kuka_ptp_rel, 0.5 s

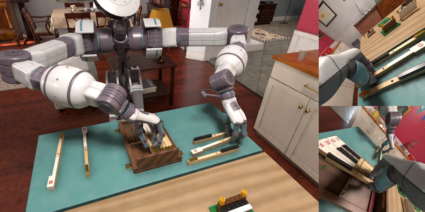R joints 130 30 -98 91 115 -48 -51, 777 76 66, 18 8 -98, -15 99 5, 11, tips 21 42 155, 30 73 156, 6 74 155. L joints 144 72 -117 112 51 -61 66, 763 446 34, 5 10 -99, -97 -25 -7, 7, tips 22 -45 154, 31 -71 156, 6 -72 154. Torso joints 287. Base. Camera 1414 -12 651, -83 16 -54, 18 98 1

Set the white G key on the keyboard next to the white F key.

R: PTP_REL {A1 3.87, A2 5.87, A3 -0.03, A4 4.72, A5 -1.20, A6 1.05, A7 3.45}
R: GRIP(23.1)
R: SET_thumb({thumb_x 0.1, thumb_y -7.5, thumb_z -1.3})
R: SET_index({index_x 0.0, index_y 5.5, index_z -1.2})
R: SET_middle({middle_x 0.0, middle_y 6.4, middle_z 0.2})
L: PTP_REL {A1 4.49, A2 -0.27, A3 1.52, A4 4.90, A5 3.85, A6 6.88, A7 -12.94}
L: GRIP(0.0)
